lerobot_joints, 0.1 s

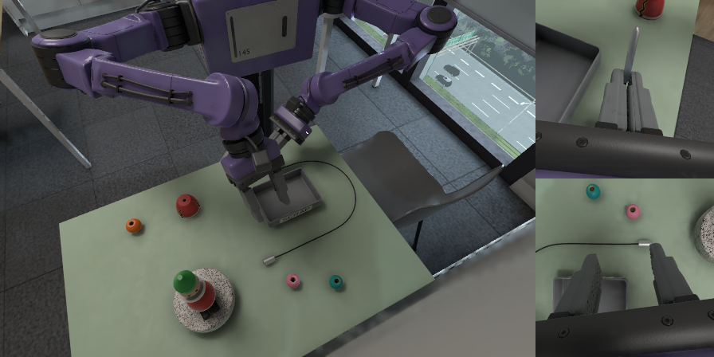R joints 115 46 75 100 65 77 19, 613 -165 180, 53 13 -84, 26 -97 2, 52. L joints 88 36 79 123 40 31 32, 422 -104 77, 29 -81 -51, -94 -33 -1, 6. Torso joints 699. Base. Camera 845 -249 672, -50 17 -85, 35 94 -2
{"right_j1.pos": 115.5, "right_j2.pos": 46.2, "right_j3.pos": 74.9, "right_j4.pos": 99.9, "right_j5.pos": 64.5, "right_j6.pos": 77.2, "right_j7.pos": 19.1, "right_grip.pos": 55, "left_j1.pos": 88.1, "left_j2.pos": 35.9, "left_j3.pos": 79.2, "left_j4.pos": 123.1, "left_j5.pos": 39.7, "left_j6.pos": 31.3, "left_j7.pos": 32.2, "left_grip.pos": 6, "t1.pos": 698.6, "forward.pos": 0.0, "left.pos": 0.0, "turn_left.pos": 0.0}

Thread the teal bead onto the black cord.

{"right_j1.pos": 108.3, "right_j2.pos": 34.8, "right_j3.pos": 74.6, "right_j4.pos": 86.3, "right_j5.pos": 65.0, "right_j6.pos": 72.0, "right_j7.pos": 19.7, "right_grip.pos": 55, "left_j1.pos": 84.1, "left_j2.pos": 38.6, "left_j3.pos": 81.2, "left_j4.pos": 124.6, "left_j5.pos": 34.5, "left_j6.pos": 29.1, "left_j7.pos": 34.9, "left_grip.pos": 0, "t1.pos": 698.7, "forward.pos": 0.0, "left.pos": 0.0, "turn_left.pos": 0.0}
